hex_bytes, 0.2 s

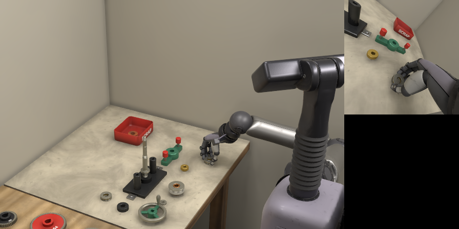R 129 983 1490, -13 99 -8, -54 0 84, 27, tips 13 20 104, 18 58 105, 3 60 106, -10 54 102. Base. Camera 1848, 1 48 88, 100 -1 0

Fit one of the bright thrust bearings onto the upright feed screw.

82580373B8038037F2DA9800800800800800800800800800800800800800800800
